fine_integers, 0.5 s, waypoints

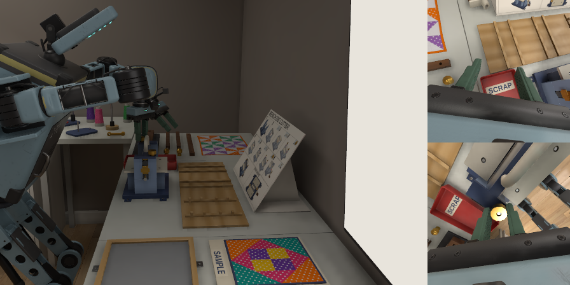R 395 64 172, -1 0 -100, -62 -79 0, 27. L 512 241 169, 63 -31 -71, -44 -90 -1, 61. Base. Camera 491 -1409 554, 12 96 -26, 99 -12 2
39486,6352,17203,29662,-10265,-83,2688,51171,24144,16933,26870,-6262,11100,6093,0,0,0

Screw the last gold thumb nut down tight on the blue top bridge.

39486,6352,17203,29608,-10409,-88,4186,51191,24183,16939,26867,-6258,11101,6093,-4,-18,1
